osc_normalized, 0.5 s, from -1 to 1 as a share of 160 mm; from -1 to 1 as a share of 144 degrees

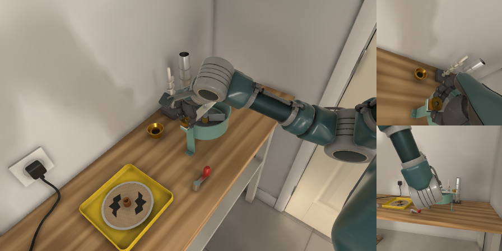R 505 -108 154, 1 0 -100, 96 -27 1, 21, tips 14 28 124, 24 65 125, 7 63 124, -10 42 57, -22 42 52. Base. Camera 122 220 640, 53 -46 -71, -69 -73 -4

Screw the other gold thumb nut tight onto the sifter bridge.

[0.002, -0.001, 0.000, 0.000, -0.001, 0.007, 0.45, -0.031, -0.110, 0.027, 0.009, 0.066, 0.014, 0.002, 0.050, 0.014, 0.009, -0.008, 0.002, 0.000, 0.000, 0.000, 0.000, 0.000, 0.000]
